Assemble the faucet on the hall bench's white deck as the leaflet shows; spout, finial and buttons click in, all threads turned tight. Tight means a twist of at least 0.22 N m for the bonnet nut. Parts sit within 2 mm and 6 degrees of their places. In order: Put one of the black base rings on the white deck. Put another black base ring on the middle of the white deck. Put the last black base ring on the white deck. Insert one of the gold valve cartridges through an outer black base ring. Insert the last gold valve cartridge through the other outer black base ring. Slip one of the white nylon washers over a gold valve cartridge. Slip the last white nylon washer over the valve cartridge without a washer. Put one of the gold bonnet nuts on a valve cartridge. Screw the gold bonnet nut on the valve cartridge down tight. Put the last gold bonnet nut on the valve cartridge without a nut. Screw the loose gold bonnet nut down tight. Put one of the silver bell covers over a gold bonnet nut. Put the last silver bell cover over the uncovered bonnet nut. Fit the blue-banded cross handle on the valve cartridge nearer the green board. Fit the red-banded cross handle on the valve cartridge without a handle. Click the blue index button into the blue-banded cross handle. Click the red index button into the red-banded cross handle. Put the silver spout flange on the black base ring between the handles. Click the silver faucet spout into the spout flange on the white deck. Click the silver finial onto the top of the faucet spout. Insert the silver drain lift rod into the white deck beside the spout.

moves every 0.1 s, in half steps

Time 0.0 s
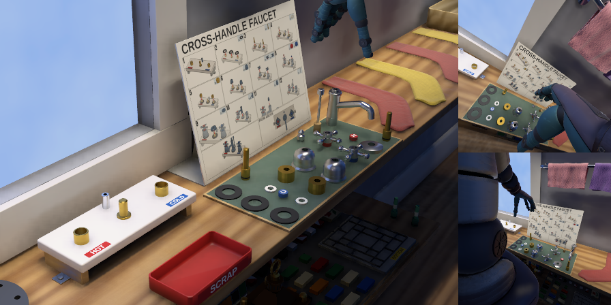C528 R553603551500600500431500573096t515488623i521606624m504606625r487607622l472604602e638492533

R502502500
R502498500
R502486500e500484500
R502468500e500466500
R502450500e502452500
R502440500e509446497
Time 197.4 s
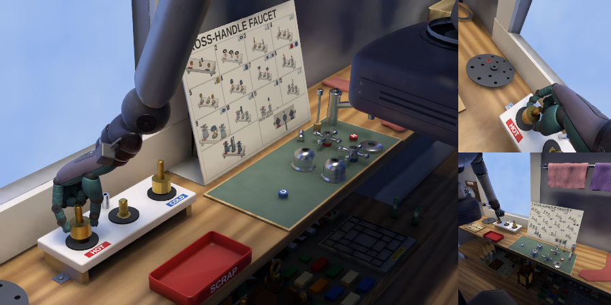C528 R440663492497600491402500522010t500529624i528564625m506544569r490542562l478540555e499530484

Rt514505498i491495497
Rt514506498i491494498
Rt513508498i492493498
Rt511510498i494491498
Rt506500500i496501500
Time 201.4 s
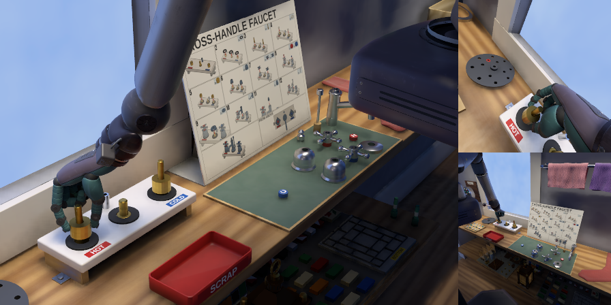C528 R440663492497600491402500522014t504526624i525566626m506544569r490542562l478540555e499530484

Rt513507498i491493498
Rt512509498i492492498
Rt510510497
Rt506500499i497501500
Rt503497499i498504500
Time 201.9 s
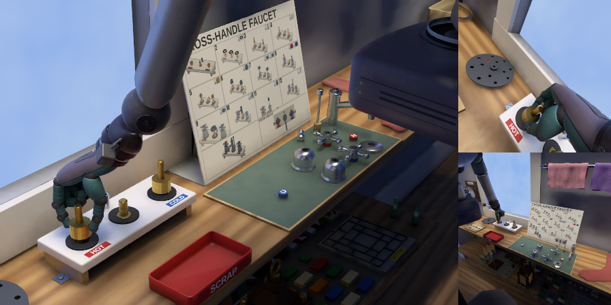C528 R440663492497600491402499522019t515523624i515570626m506544569r490542562l478540555e499530484

Rt502496500i499505500
Rt497497500i502503500
Rt489500500i511500500
Rt482505500i517495500
Rt481509500i517491500
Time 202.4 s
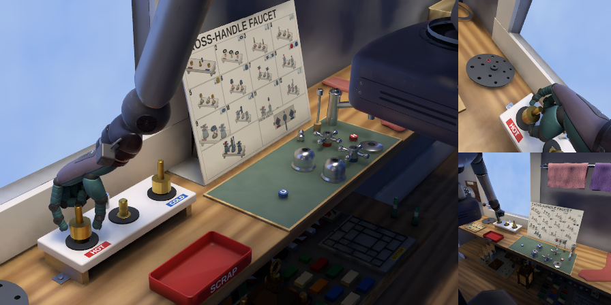C528 R440663492498600491403500522020t502522624i528570626m506544569r490542562l478540555e499530484

Rt489510500i510491499
Rt499511500i501490499
Rt507511500i495489498
Rt508510499i493490498
Rt509506500i494493498
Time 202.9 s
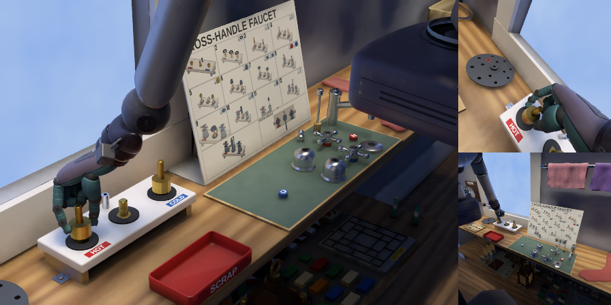C528 R440663492498600491403500522006t497532624i532561626m506544569r490542562l478540555e499530484

Rt510505500i494494498
Rt511504500i493495498
Rt512505499i492495498
Rt513506498i491495497
Rt514507498i491494497
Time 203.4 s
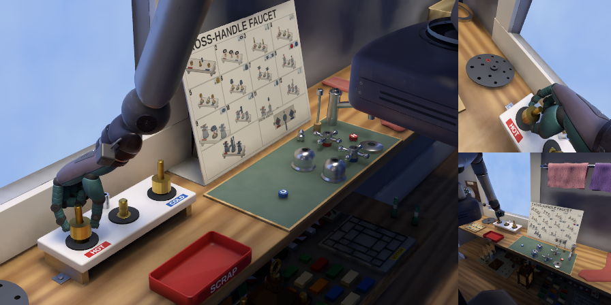C528 R440663492497600491402499522015t505526624i524567626m506544569r490542562l478540555e499530484

Rt513508497i491492497
Rt512510497i494491498
hold
Rt504499500i498502500
Rt502496500i499505500
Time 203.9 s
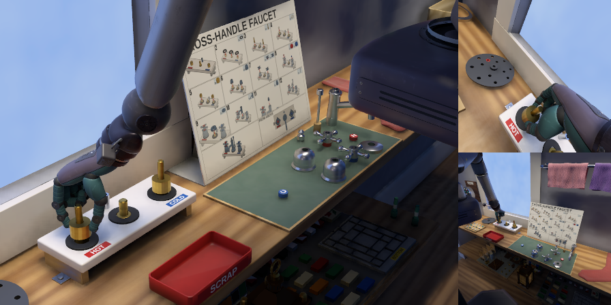C528 R440663492497600491402499522020t516523624i515570626m506544569r490542562l478540555e499530484

Rt500496500
Rt493498500i507502500
Rt484502500i515497500
Rt480508500i518492500
Rt485510500i513491500
